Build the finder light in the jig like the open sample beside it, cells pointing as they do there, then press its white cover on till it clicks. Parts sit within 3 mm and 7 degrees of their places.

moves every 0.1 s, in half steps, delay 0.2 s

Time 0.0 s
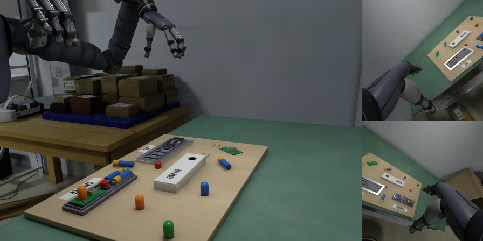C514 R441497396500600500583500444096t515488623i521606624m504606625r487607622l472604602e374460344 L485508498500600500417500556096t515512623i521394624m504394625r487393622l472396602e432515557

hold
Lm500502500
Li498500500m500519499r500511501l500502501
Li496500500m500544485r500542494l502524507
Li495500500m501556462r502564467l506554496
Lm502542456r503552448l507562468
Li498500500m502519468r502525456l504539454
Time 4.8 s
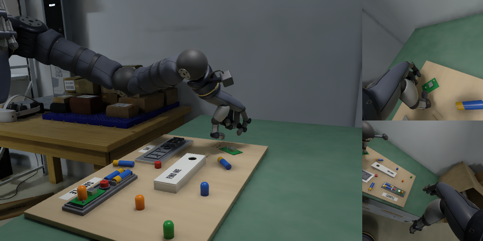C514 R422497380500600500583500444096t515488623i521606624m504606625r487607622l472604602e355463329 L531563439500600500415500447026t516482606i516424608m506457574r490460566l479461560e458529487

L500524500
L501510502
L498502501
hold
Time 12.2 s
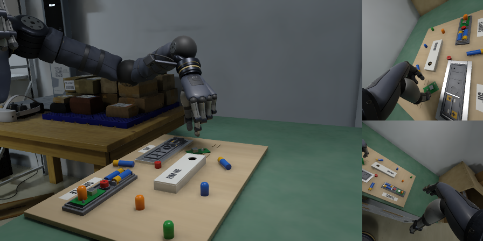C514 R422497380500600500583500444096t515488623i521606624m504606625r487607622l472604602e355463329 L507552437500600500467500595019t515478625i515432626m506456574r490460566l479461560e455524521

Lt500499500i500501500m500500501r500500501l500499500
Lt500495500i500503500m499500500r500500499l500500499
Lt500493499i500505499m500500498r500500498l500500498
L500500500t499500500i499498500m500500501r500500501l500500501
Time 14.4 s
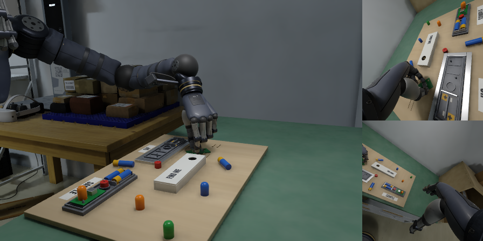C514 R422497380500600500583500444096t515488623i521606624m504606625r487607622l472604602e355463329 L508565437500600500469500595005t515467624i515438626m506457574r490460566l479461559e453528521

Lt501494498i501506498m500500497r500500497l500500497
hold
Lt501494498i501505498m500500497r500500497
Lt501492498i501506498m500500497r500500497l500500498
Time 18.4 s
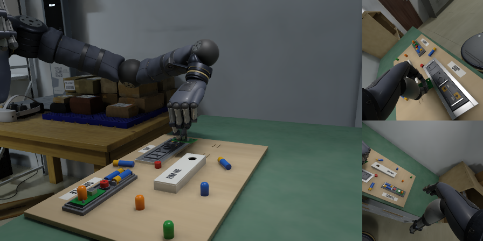C514 R422497380500600500583500444096t515488623i521606624m504606625r487607622l472604602e355463329 L498555435500600500569500573002t515465624i516440625m507455563r490457556l478458551e461522502

L477500494500568500500e515460462
L478500496500568500500e515456466
L479500498500566500500e513456467
L478500496500566500500e511456467
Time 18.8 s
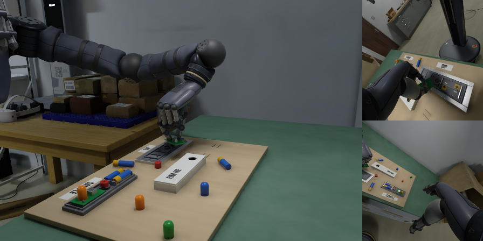C514 R422497380500600500583500444096t515488623i521606624m504606625r487607622l472604602e355463329 L493555434500600500594500535002t515465624i516440625m507455563r490457556l478458551e464514493

L478498496500568500500e507462469
L478500496500566500500e506458473
L480500496501560502500e505452475
L485508498503544501500e502472479
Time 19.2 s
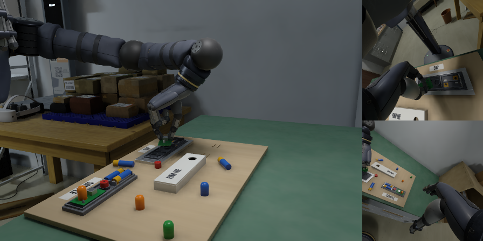C514 R422497380500600500583500444096t515488623i521606624m504606625r487607622l472604602e355463329 L489555434500600500599500483002t515465624i516440625m507455563r490457556l478458551e466505486

L491520499500526500500e500492487
L496518499500512500500
hold
hold
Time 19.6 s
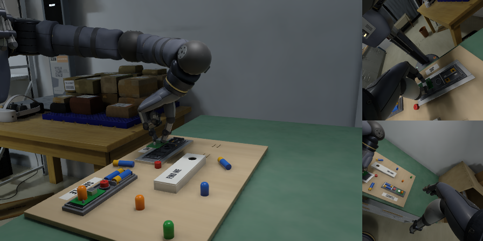C514 R422497380500600500583500444096t515488623i521606624m504606625r487607622l472604602e355463329 L486558433500600500590500456002t515465624i516440625m507455563r490457556l478458551e466501483

hold
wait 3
L500508500497498497500
L503514501496496495500e502496508
L503518501e500492506
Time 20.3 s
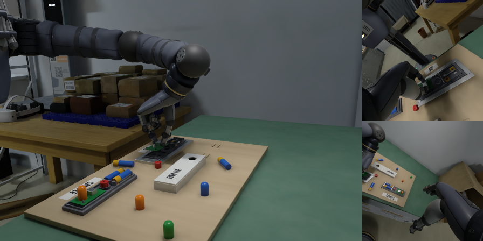C514 R422497380500600500583500444096t515488623i521606624m504606625r487607622l472604602e355463329 L486558433500600500590500456002t515465624i516440625m507455563r490457556l478458551e466501484

L500518500e500496500
L500512500
hold
hold
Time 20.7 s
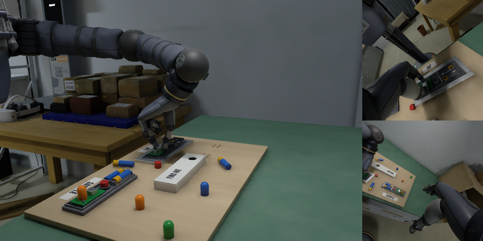C514 R422497380500600500583500444096t515488623i521606624m504606625r487607622l472604602e355463329 L486562433502600499590498457002t515465624i516441625m507455563r490457556l478458551e466500484

Lt501493498i501506498
Lt500498499i500502499
Lt500501500i500499500
Lt500502500i500498500
Lt500503500i500496500
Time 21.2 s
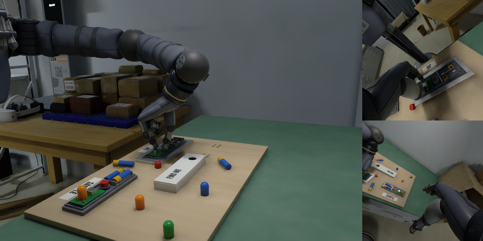C514 R422497380500600500583500444096t515488623i521606624m504606625r487607622l472604602e355463329 L486562433502600499590498457003t515466624i516440624m507455563r490457556l478458551e466500484

Lt500503500
Li499496501
hold
L500498500i499496501
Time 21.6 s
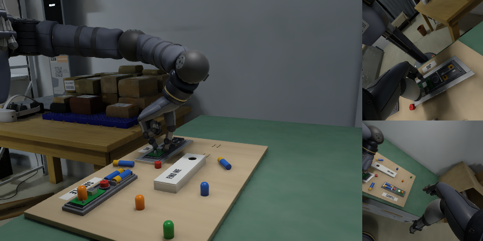C514 R422497380500600500583500444096t515488623i521606624m504606625r487607622l472604602e355463329 L486562433502600499590498457008t515469624i516438624m507455563r490457556l478458551e466500484

L500482500
L497462499500498500500t500502500m500500501r500501501l500500501
L484448488500494500500i500501500m500501505r500503503l501502503e503464503
L467448475500492500500t500506500i500497500r500502506l501503504e502460499
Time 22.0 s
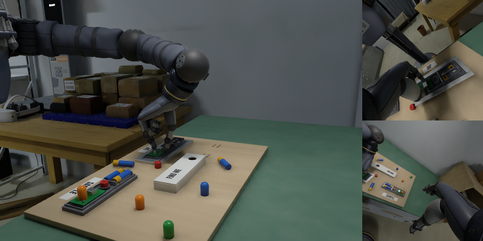C514 R422497380500600500583500444096t515488623i521606624m504606625r487607622l472604602e355463329 L486559433502600499590498457010t515470624i515434625m507455562r490457556l478458551e467499485

L448468460501486502500t500513500i500489500m500501507r500500505l500501504e500478494
L433490447501482504500t500519500i500481500r500500503l500501502
L433498445501482502500m500499504r500500502l500500502
L441502451501482502500m500500504r500500502
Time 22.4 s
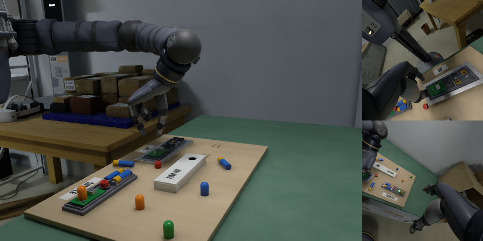C514 R422497380500600500583500444096t515488623i521606624m504606625r487607622l472604602e354463330 L475551424501600500594499467027t515482624i515424625m507456570r490459562l478460556e467494483

L458508467501488502500r500500502l500500502
L478514484499494503500r500500502
L492510494r500500502l500500502
L497504499
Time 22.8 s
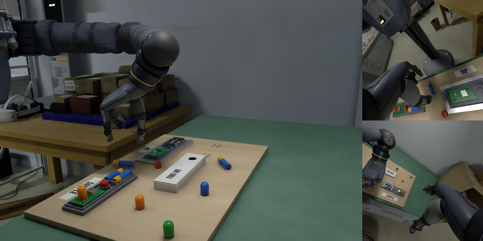C514 R422497380500600500583500444096t515488623i521606624m504606625r487607622l472604602e354463330 L466552417500600500597500476040t515491624i515415625m507456574r490459564l478461558e466496480

L500500500500500500500r500501501l501500501
Lr500501501
hold
hold
L500518500
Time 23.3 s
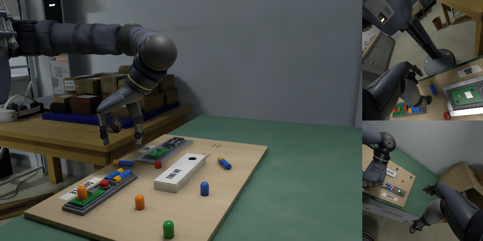C514 R422497380500600500583500444096t515488623i521606624m504606625r487607622l472604602e355463330 L465553417500600500597500476040t515491624i515415625m507456574r490460566l479461559e466496480

L500536500500498500500e499510496
L500544500
L500542500
L501536502
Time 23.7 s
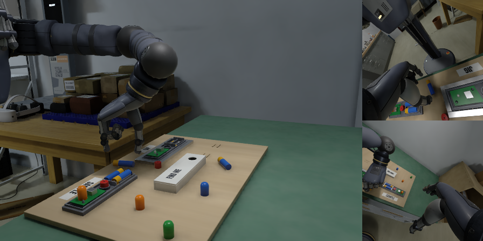C514 R422497380500600500583500444096t515488623i521606624m504606625r487607622l472604602e355463329 L465559416500600500597500477040t515491624i515415625m507456574r490460566l479461559e466498480

L501524502
L500512500
hold
hold
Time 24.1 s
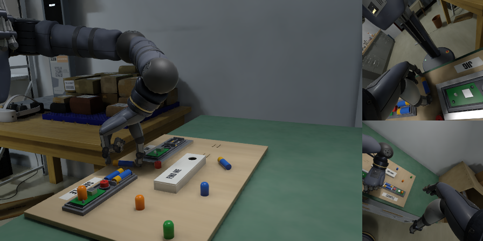C514 R422497380500600500583500444096t515488623i521606624m504606625r487607622l472604602e355463329 L465565417500600500597500477040t515491624i515415625m507456574r490460566l479461559e466502479

hold
Lt500492500i500509500
Lt500488500i500512500
Li500511500
Lt500499500i500502500
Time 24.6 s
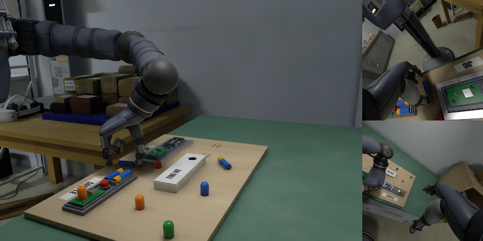C514 R422497380500600500583500444096t515488623i521606624m504606625r487607622l472604602e355463329 L465565417500600500597500477031t515485624i515422625m507456574r490460566l479461559e466502479

Lt501493499i501508499m500500498r500499498l500500499
Lt502486498i502514498m500500497r500500497l500500497
Lt501484497i502516497m500500497
Lt501482497i502518497m500500497r500500497
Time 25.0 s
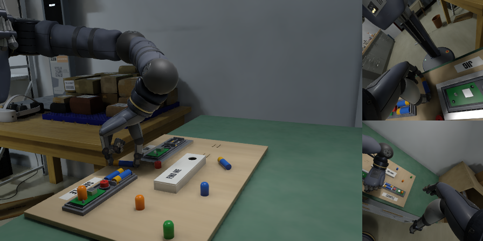C514 R422497380500600500583500444096t515488623i521606624m504606625r487607622l472604602e355463329 L465565417500600500597500477029t515484624i515423625m507456572r490460564l479461558e466502479

Li502518496m500500497r500500497l501499498
Lm500500497l501499498
Lm500500497r500500497l501499498
L498488501t501482497m500500497l500500498
L498468501
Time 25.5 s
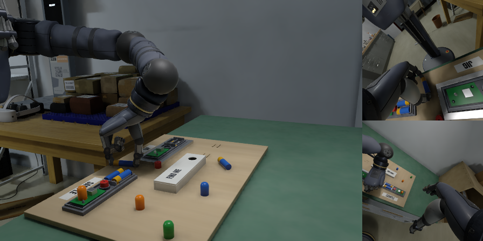C514 R422497380500600500583500444096t515488623i521606624m504606625r487607622l472604602e355463329 L465565417500600500597500477028t515484624i515424625m507456568r490460561l479460555e466502479

L507454508500490500500m500500497r500499497l500500498
L522454525500474500500
L535466539500458500500e508480560
L544486547500446500500m500499499r499499499l500499499e503486579
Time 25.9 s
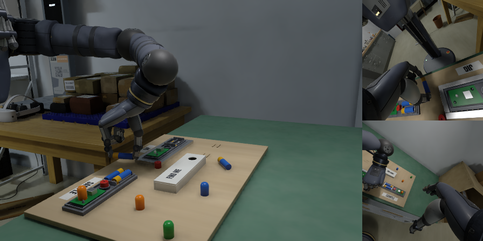C514 R422497380500600500583500444096t515488623i521606624m504606625r487607622l472604602e355463329 L467557418500600500599500483028t515484624i515424625m507456565r491459558l479460553e467498484

L547498550500440500500e499496584
L548500552500440500500e493500586
L549500552498440501500r500498499e491502578
L548500552498440501500e486500578
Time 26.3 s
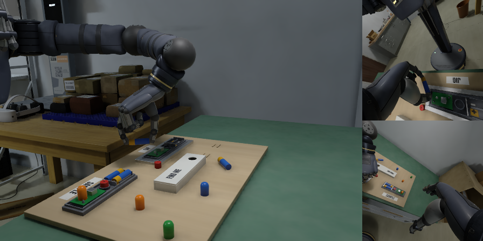C514 R422497380500600500583500444096t515488623i521606624m504606625r487607622l472604602e355463329 L478554430500600500595500530029t515484624i515424625m507455563r490458556l478459551e467496502

L548500552500440500500e482496577
L548500552500440500500e483496568
L546500548500442500500
L543498545499446498500
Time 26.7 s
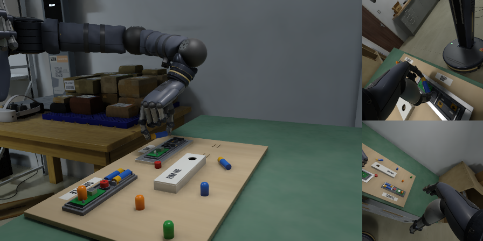C514 R422497380500600500583500444096t515488623i521606624m504606625r487607622l472604602e355463329 L487555440500600500575500566029t515484624i515424625m507455563r490457556l478459551e463496518

L532504536499458498500
L517518522500474500500
L509520508
L503510501500498500500
